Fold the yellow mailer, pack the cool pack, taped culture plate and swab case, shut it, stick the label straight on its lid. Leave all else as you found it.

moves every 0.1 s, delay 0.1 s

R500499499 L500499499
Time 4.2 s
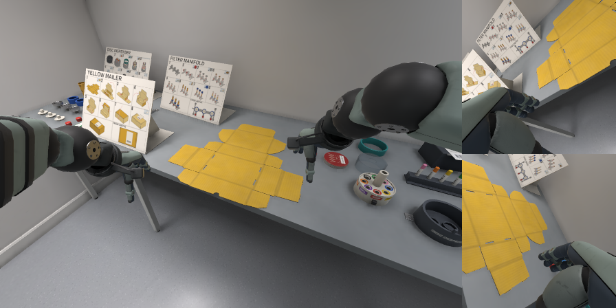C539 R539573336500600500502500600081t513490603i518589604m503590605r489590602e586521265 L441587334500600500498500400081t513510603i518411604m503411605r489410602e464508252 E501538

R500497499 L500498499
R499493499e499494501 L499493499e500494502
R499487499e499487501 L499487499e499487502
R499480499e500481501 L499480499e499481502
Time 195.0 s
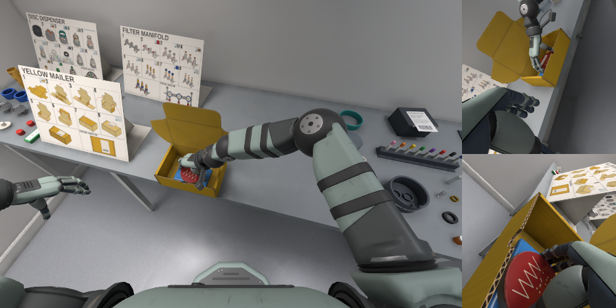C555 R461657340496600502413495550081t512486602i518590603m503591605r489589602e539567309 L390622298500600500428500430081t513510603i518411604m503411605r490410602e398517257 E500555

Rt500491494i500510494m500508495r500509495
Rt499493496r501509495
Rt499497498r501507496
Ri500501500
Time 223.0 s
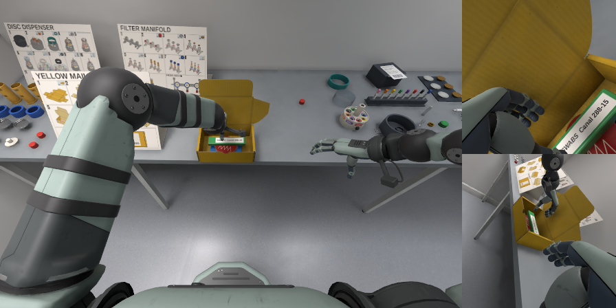C555 R568620328485599503426487566081t513480598i518599598m503599599r490600597e621562249 L487637374500599511495511401051t513493605i517429606m503429605r489429602e456544305 E500555

R461482523502511510500 L455485486500512500500e462475490
R462483522501512509500 L453486485499512499500
R463483522501511509500 L455486485499512499500
R475488515501507506500 L469491489500508500500
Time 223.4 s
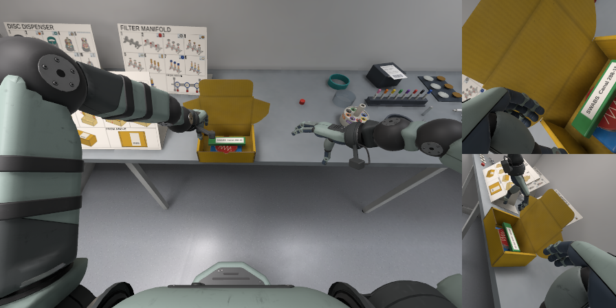C555 R553613338473596507440478577081t513480598i518599598m503599599r490600597e618554258 L470631369502599510478511403050t513492605i517429606m503429605r489429602e440533300 E500555

R489494506501503503500 L486496495500504500500
R499498500501501501500
hold
R501500498
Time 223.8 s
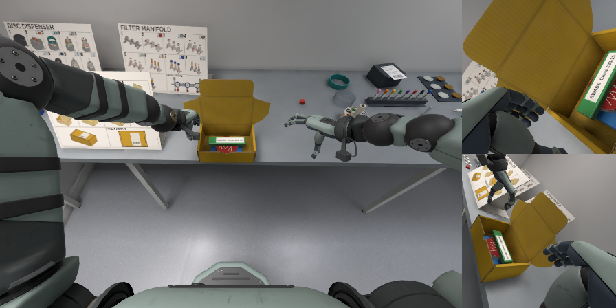C555 R548611342469595509444474579081t513480598i518599598m503599599r490600597e616552262 L465629367503599510473510404050t513492605i517429606m503429605r489429602e432530298 E500555

hold
hold
Rt500502501i500498502m500499501
Rt500505503i500494504m500496503r500498502
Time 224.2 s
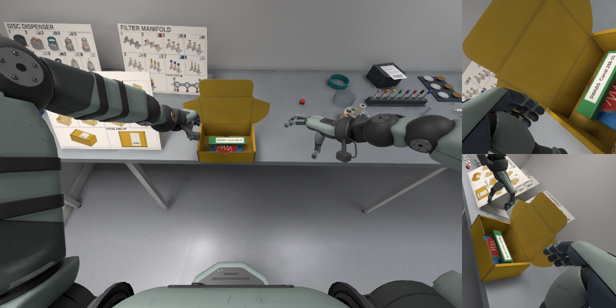C555 R548611341469595510444474579081t513480598i518599598m503599600r490600597e617552262 L465629367503599510473510404050t513492605i517429606m503429605r489429602e432530298 E500555

Rt500508504i500492505m500493504r500494504
Rt501508504i500492504m500492504r500492505
Rt500506503m500494503r500492504
hold
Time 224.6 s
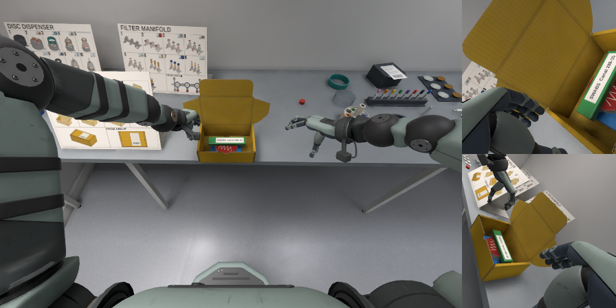C555 R548611341469595510444474579081t513487602i518591604m503592604r490593601e616552262 L465629367503599510473510404050t513492605i517429606m503429605r489429602e432530298 E500555

hold
hold
R482491510500506504500t500503501i500494501m500496500r500497500 L501501496497507501500i501502500m500503500r500503500
R464484521501511508500t500506501i500490501m500493500r500494500 L503504492494513503500t499496500i501505500m500506500r500506500
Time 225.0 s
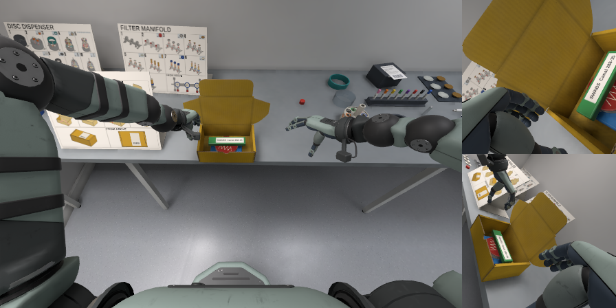C555 R548611342469595510445474579081t512490603i518589604m503590605r490590602e616552262 L465630367503599510472510404050t513492605i517429606m503429605r489429602e432530298 E500555

R454481526501513510500t500509501i500488501m500490500r500491500 L504513493494513502500t499492500i500508500m500509500r500509500
R454480527501513511500t500510500i500489500m500490500r499490500 L506522495496510501500t500490500i500510500m500511500r500511500
R455480526501514511500t500510500i500490500m500489500r499489500 L506527497498505501500t500490500i500511500m500511500r500511500
R456480525501514511500t500511500i500489500m500489500r500489500 L506526498t500490500i500506500m500505500r500505500
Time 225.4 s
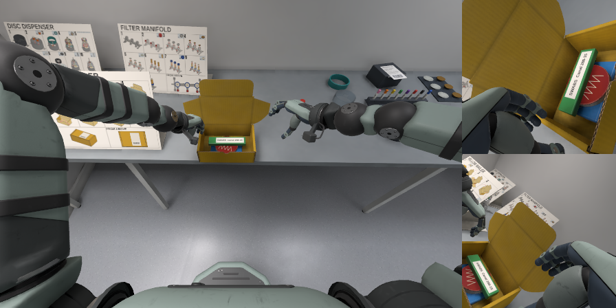C555 R527602355457588519468466588060t513502604i518573605m503576605r489577602e606545277 L468638364501600502456502410029t513483605i518440606m503442606r489442602e434536301 E500555

R456480525501513510500t500511500i500489500m500489500r500489500e467492533 L503520498500500500500t500495500i500506500m500505500r500505500
R456480526502513510500t500512500i500495500m500489500r500489500e463493532 L501514498t500494500i500505500m500504500r500504500
R458481527502513510500t500509500i500495500m500495500r500495500e460493529 L499507499t500495498i500504499m500502499
R460482529501512509500t500503500m500495500r500495500e459495527 Lt501484495i500509497m500505498
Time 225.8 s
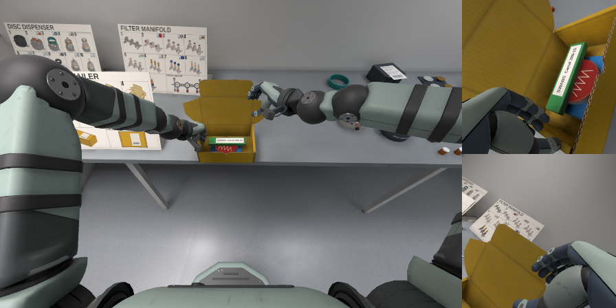C555 R511595365450582528487461591038t513513605i518564605m503565605r489565602e595542288 L469643365501600502456502410019t513478605i518447606m503447606r489447602e434539303 E500555

R466484537501509507500t500503500 Lt500496499i500501500m500501500
R474488543501505504500t500506499i500496499
R481492544500503502500t500501500i500499500 L499503500i500497501
R487496540t500502500i500498500m500499500 Lt500495499i500504499m500501500
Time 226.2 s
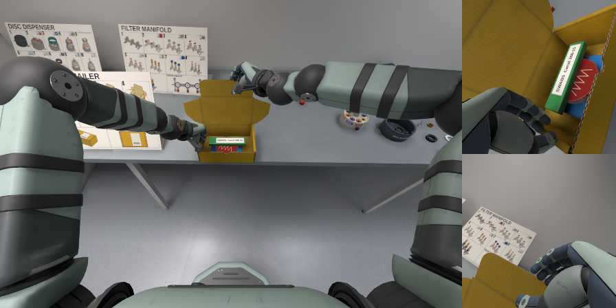C555 R498589381446577534501460592029t513519604i518560605m503561605r489562602e579541298 L469644365501600502456502410010t513472603i518449605m503449605r489448602e435540304 E500555

R491505530t500499500i500501500 Lt501489496i499508497m500503499
R495515519501500500500t500499500i500501500 Lt500490497i499506498
R498524508 Lt500496499i500501499m500501500
R500527501 Lt499509503i501493502m500496502
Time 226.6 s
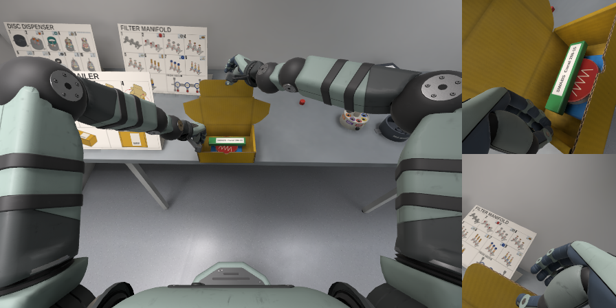C555 R495592392446577534502460592030t513518604i518560605m503561605r489562602e569545303 L469644365501600502456502410000t514464601i517454603m503451603r489448602e435540303 E500555

R500518498m500501500 Lm500495503
R500507498 Lt499508503m500494503
Lt499508503
Lt499508502
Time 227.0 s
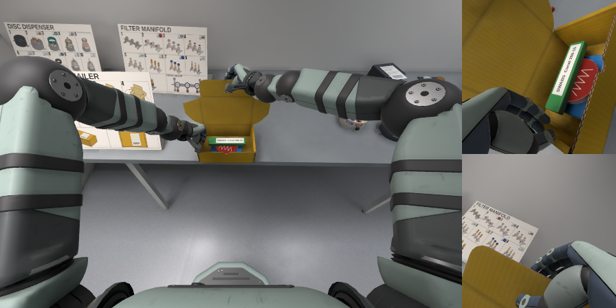C555 R495599392446577535502460592030t512518604i518561605m503561605r489562602e568549305 L469644365501600502456502410006t513468603i518448605m503450604r489448602e435540304 E500555

Lt499510502m500495502
Lt499510502m500495502
R499499499 Lt499511502
R498500499 Lm500495502
Lt499510502
R498500499 Lt499510502
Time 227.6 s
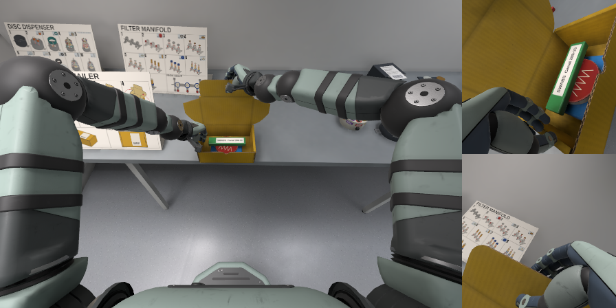C555 R495599392446577535502460592031t512518604i518561605m503561605r489562602e568549305 L469643365501600502456502410012t513472604i518448605m503447605r489448602e435540304 E500555

R499499499 Lt499510502m500497502
hold
Rt500503500i500498500m500497500r500496500
Rt500504500i500496500m500495500r500494500 Lm500498501
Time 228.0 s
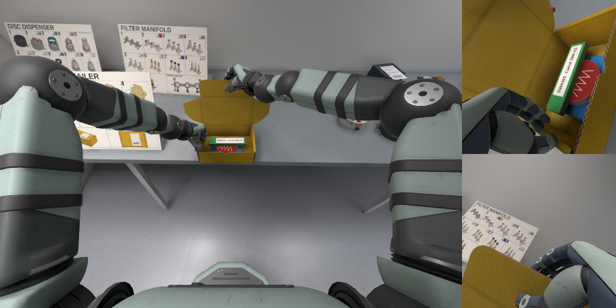C555 R494599392446577535502460592030t512518604i518561605m503561605r489562602e567549305 L469643365501600502456502410014t512474604i518448605m504446606r489448602e435540303 E500555

Rt500504500i500496500
Rt500504500i500496500m500495500r500494500
Rt500504500i500496500m500495500r500494500 Lm500499500
Rt500504500i500496500m500495500r500494500 Lt500508502
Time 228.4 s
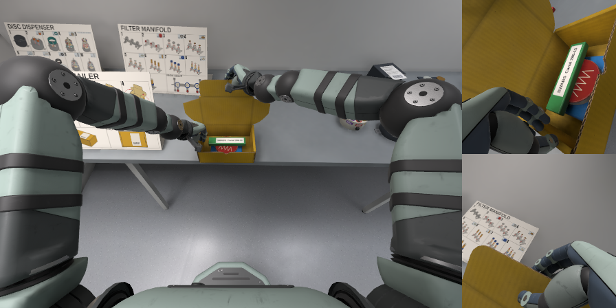C555 R494599392446577535502460592020t513523604i518556605m503555605r489555602e567549305 L469643365501600502456502410015t512474604i518448605m504446606r489448602e435540303 E500555

Rt500504500i500496500m500495500r500494500
Rt500504500i500496500m500495500r500494500 Lm500501500
Rt500504500i500495500m500495500r500494500 Lm500502499
Rt500504500i500495500m500495500r500494500 Lt500507501
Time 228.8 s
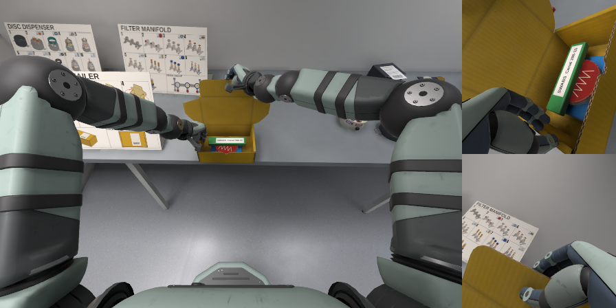C555 R494599392446577535502460592010t513527604i518551605m503549605r489547603e567549305 L469643365501600502456502410015t513474605i518448605m504446606r489448602e435540303 E500555

Rt500504500i500495500m500495500
Rt500504500i500495500m500495500
Rt500504500i500494500m500496500
Rt500501499i500498499m500500499r500498499
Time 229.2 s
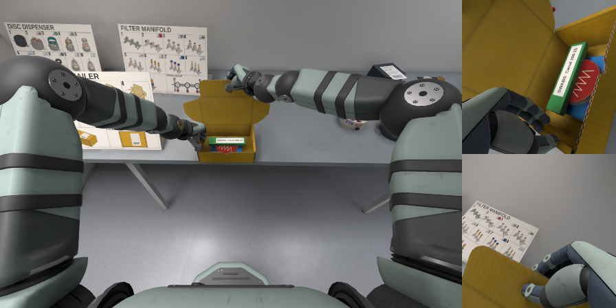C555 R494599392446577535502460592001t513531605i518546606m503543606r489542603e567549305 L469643365501600502456502410014t513474605i518448605m504447605r489448602e435540303 E500555

Rt500506498i500496498m500500499r500497500
Rt501511496i499493496m500499498
Rt501514495m500498499 Lt500507501
Rt501514495i499494496m500497499
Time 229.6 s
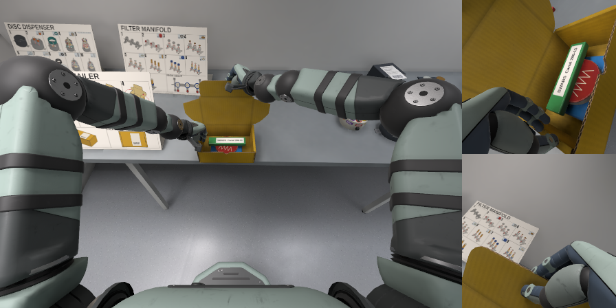C555 R494599392446577534502460592000t513531604i517544606m503543604r489540603e567549305 L469643365501600502456502410014t513474605i518448605m504447605r489448602e435540304 E500555

Rt501512496r501497498 Lt500507500
Rt500511497i500493498r501496498
Lt499506501
hold
hold
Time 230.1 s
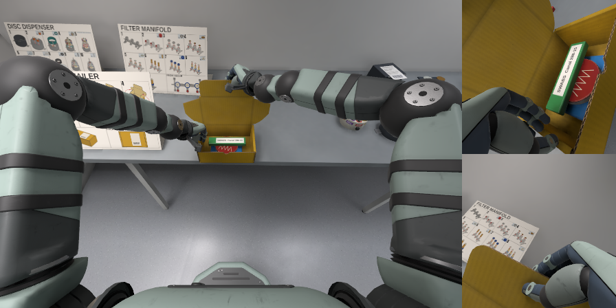C555 R494599392446577535502460592000t513532604i517545606m503543605r489540603e567549305 L469643365501600502456502410014t513474604i518448605m504447605r489448602e435540303 E500555

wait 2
R499499497502500500500
R499499495503500500500
R500499494504500500500
R500499493504500500500 Lt500505501
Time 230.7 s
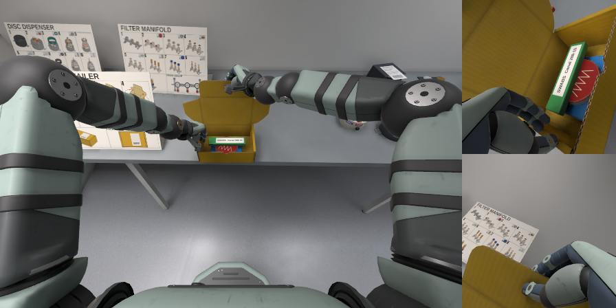C555 R494599392446576536502458591000t513532605i518545606m503543605r489540603e568549305 L469643365501600502456502410014t512474604i518448605m504447605r489448602e435540303 E500555

R500501489507500500500
R500503484510500500500
R499506479514500500500
R499509478517500499500
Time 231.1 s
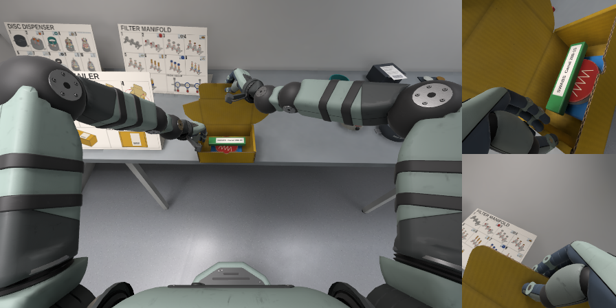C555 R494599388446572543501449586000t513532605i518545606m503543605r489540603e571550304 L469643365501600502456502410014t513474604i518448605m504447605r489448602e435540303 E500555

R499512482519500499500m501496498r501497499e499518505
R499514487520500499500
R499516491520500499500 Lt500506502
R499519494519501499500
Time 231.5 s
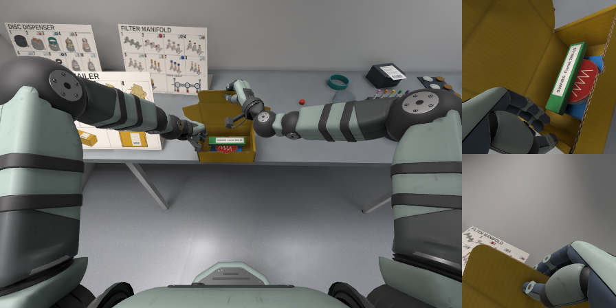C555 R494600382446558561501428570000t514533604i518546606m504543605r489540603e571554306 L469643365501600502456502410013t512473604i518448605m504447605r489448602e435540304 E500555

R499522496519501499500t498508497m500495498
R499525498519500499500t499508497m500496499
R499527500520500499500
R498528502520500499500e478563500 Lt501508501
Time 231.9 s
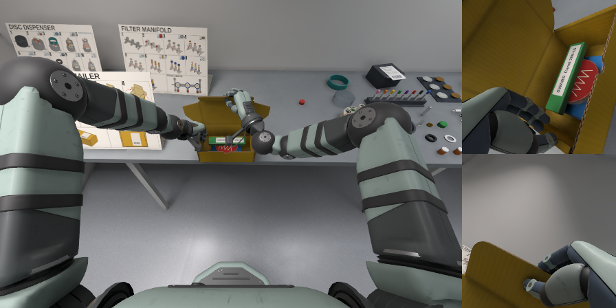C555 R494604380446539575502412547000t515537603i518548606m504545606r489543604e561565310 L469643366501600502456502410012t512472605i518448605m504447605r489448602e435540305 E500555

R498527506519500499500e484568494
R498526509518500500500t500510496i499495498e484569487 Lt500507501
R499520507512500500500e488550487
Ri500498499m500495497
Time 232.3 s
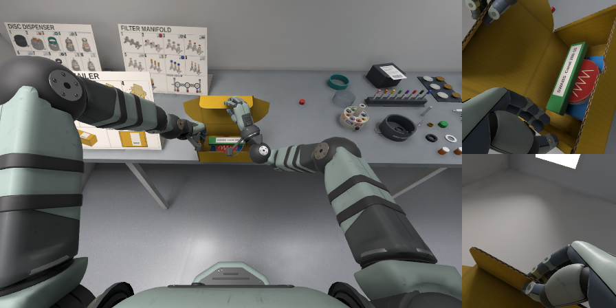C555 R494612382447517583501402521000t513532605i517544605m504546607r488547606e553590308 L469643366501600502456502410014t513474605i518448605m504447605r489448602e435540304 E500555

hold
hold
R499497493492499500500t502510497m500495498r501491497
R499489486485500500500t501504499i500499500m500498499r501496499
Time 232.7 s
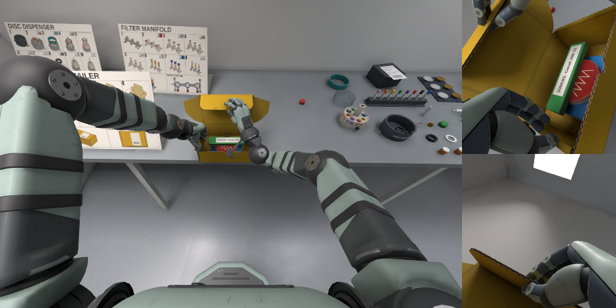C555 R494613383447513584501401516001t513532604i518544605m503547607r488548606e552595307 L469643366501600502456502410013t513474605i518448605m504447605r489448602e435540304 E500555

R500480480481500500500t500499500i499500500m501500500r501500500e530449508
R499475476480500500500i500501500m500501500r501501500e537453502
R499468472480499500500t500499500m500501500r500502500e541451497
R501465467481498500500t500499500i500501500m500502500 L498504497
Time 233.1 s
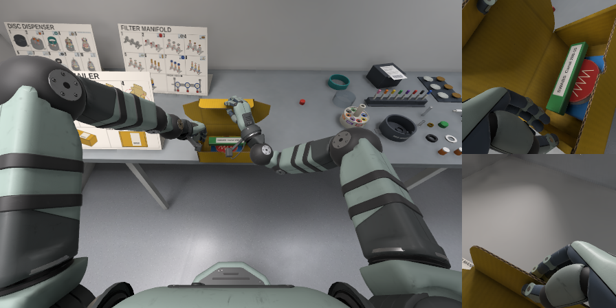C555 R495607376448532579501408538002t513531605i517545605m504547607r489548606e563577309 L469643365501600502456502410014t513474605i518448605m504447605r489448602e435540303 E500555

R512475470485498496500t500497500i500502500m500503500r500503500 L497497497500500500500
R528492478490498490500t500494500i500507500m500507500r501507499 L495487497t499505501
R542507486494497485500t500491500i500510500m500509499r501509498 L488476499506500497500
R549514490496496483500t500489500i500512500m500510499r501510497 L481471501512501494500t500496499
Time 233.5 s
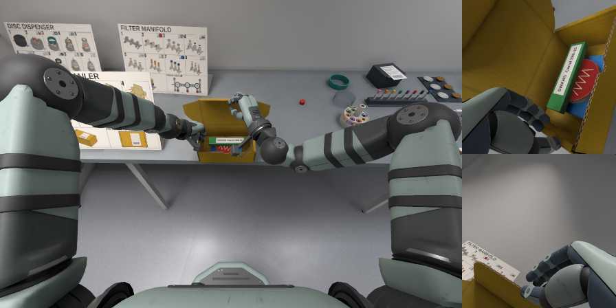C555 R500599364450552569495418557008t513528605i517548605m503550606r489552606e579558303 L468641364501600502456502410018t513479606i518448605m504447605r489448602e434538302 E500555

R551516492497496482500i500510500m500508499r500507498e536481473 L472471502517502491500t500495499
R551517492497497481500r500504498e532483472 L467472503520503489500
R538513494497497485500m500502500e522488478 L465473504522504487500
R517506497 L466473505522504488500
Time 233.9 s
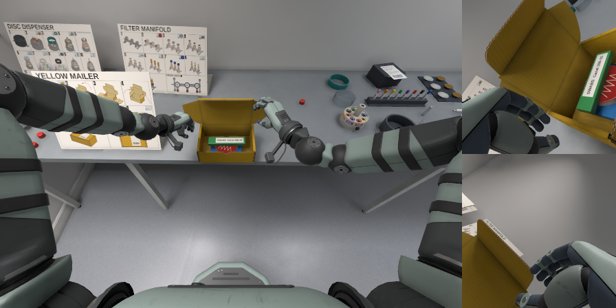C555 R521605361462566564472425560030t513518605i518560605m503561605r490561603e593549292 L458629367512597523455526414015t512475605i518448605m504447605r489448602e418534296 E500555

L468477508520503489500
L474481513518503490500
L484488519515503492500
L492493526512503494500
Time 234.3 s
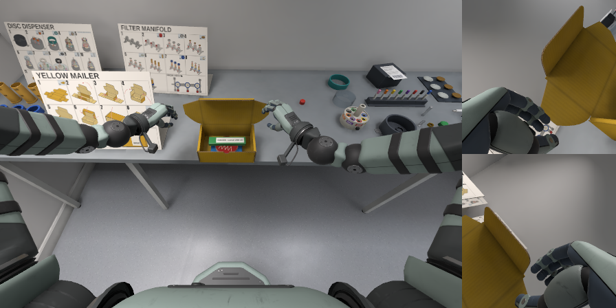C555 R526607361465570563466428561031t513517605i518561605m503561605r490562602e597548289 L446619371528583548458556428014t512474605i518448605m504447605r489448602e402542291 E500555

L502500534507503496500
L510506542504503497500
L515511546502503499500
L517513548501502500500
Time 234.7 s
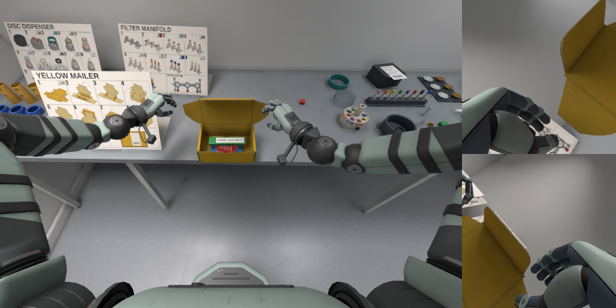C555 R526607361465569563466428561031t513517605i518561605m503561605r490562602e596548289 L445619386536575556460566437014t512474605i518448605m504447605r489448602e404554297 E500555

L513509536500501500500
L507504517
hold
hold
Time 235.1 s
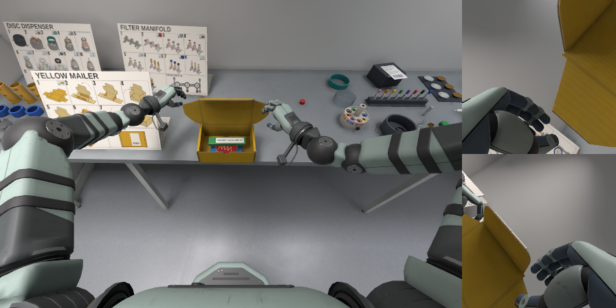C555 R526607360465570563466428561031t513517605i518561605m503561605r490562602e596548289 L450623400538575555458567438014t512474605i518448605m504447605r489448602e413567303 E500555

R500499498
hold
hold
R501500500 L501499499
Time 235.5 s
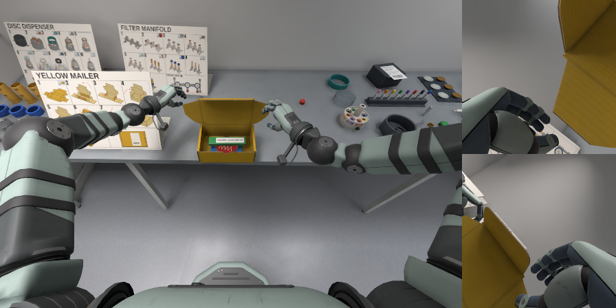C555 R526607360465569563466428561031t513517605i518561605m503561605r490562602e596548289 L450623400537574555458567438014t512474605i518448605m504447605r489448602e413567304 E500555

hold
L501498498
R500500499
hold
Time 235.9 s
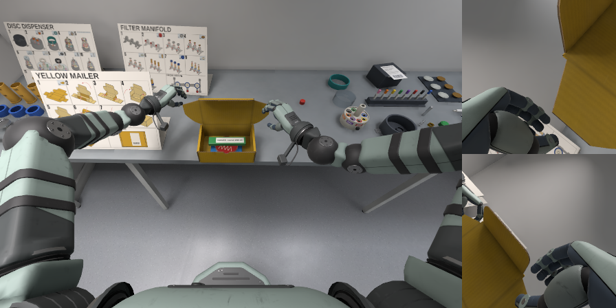C555 R526607361465569563466428561031t513517605i518561605m503561605r490562602e596548289 L450623400537574555458567438014t512474605i518448605m504447605r489448602e413566304 E500555

R502501503t500503500i500498500m500498500r500498500 L500500498
R510505518500500499500t500506500i500495500m500495500r500495500 L499499494
R519510533499499499500m500495500 L499499491
R524512540498498499500t500505500i500495500m500495500r500495500
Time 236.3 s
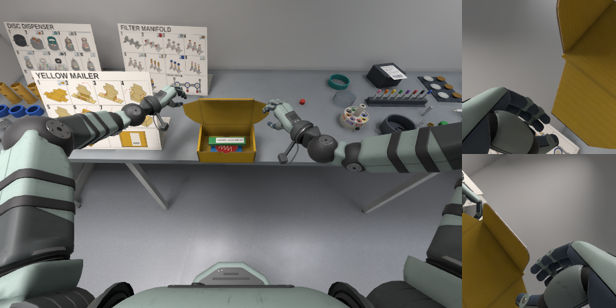C555 R528608364465570563466428561027t513520605i518559605m503559605r490560602e596548290 L450623399537575555458567438014t512474605i518448605m504447605r489448602e413566304 E500555

R525513541498498499500t500504500i500495500m500495500r500495500 L500499497
R524512542498498498500t500506498i500497499m500498499
R523512542498498498500t501518494i500490497m500494498
R522512541498498499500t500501500i500499500m500499500
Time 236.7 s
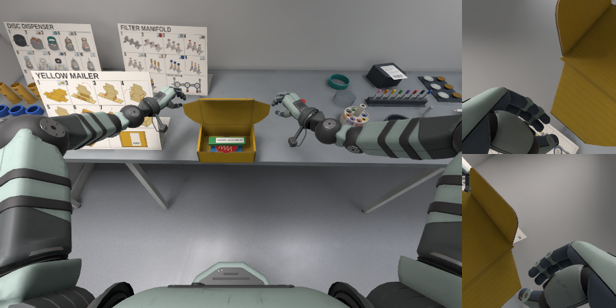C555 R537614381464572559463431562015t513526604i518553605m503554605r490554602e592553294 L450623398537574555458567438014t512474605i518448605m504447605r489448602e412565303 E500555

R516513536498499499500t500507498i500495499m500497499
R497514524t499492503i500504502m500501501
R479513512
R481508503i500503501
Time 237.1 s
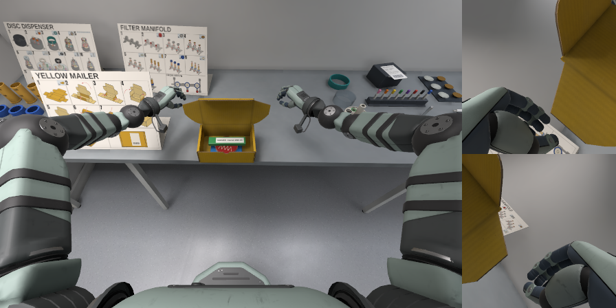C555 R542619396464574556461433563004t513533603i518549604m503551604r490553602e586562300 L450623398537575555458567438014t512474605i518448605m504447605r489448602e412565303 E500555

hold
hold
hold
hold
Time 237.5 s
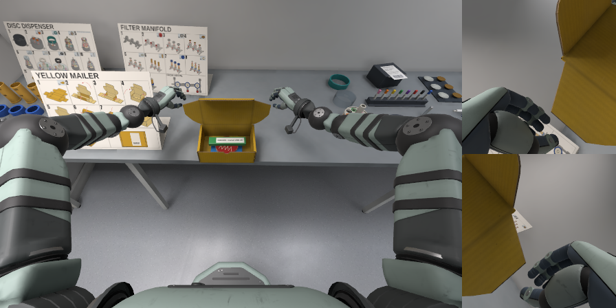C555 R538622397464574557461433563012t512527605i518552605m503552605r490553602e583564302 L450623398537574555458567438014t512474605i518448605m504447605r489448602e412564303 E500555

hold
hold
R499498498
hold
